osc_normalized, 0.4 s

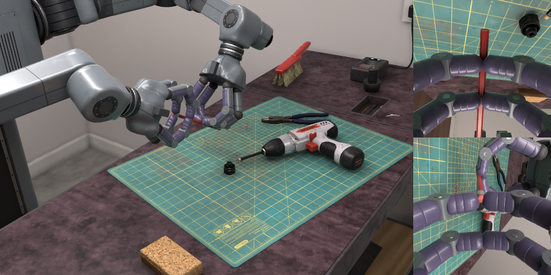R 579 158 176, 0 85 -52, 0 52 85, 1, tips 22 -11 156, 22 9 157, -22 7 154, -22 -7 154. L 559 252 102, 0 -57 -82, 100 -1 0, 0, tips 22 9 155, 22 -9 156, -22 -10 157, -22 9 156. Camera 1253 -571 654, -57 67 -47, 78 62 -6

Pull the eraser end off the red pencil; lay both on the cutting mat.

[-0.002, 0.002, 0.004, -0.110, 0.007, 0.001, 1.00, 0.000, 0.000, 0.000, 0.000, 0.000, 0.000, 0.000, 0.000, 0.000, 0.000, 0.000, 0.000, 0.000, 0.001, 0.000, 0.000, 0.000, 0.000, 1.00, 0.000, 0.000, 0.000, 0.000, 0.000, 0.000, 0.000, 0.000, 0.000, 0.000, 0.000, 0.000]
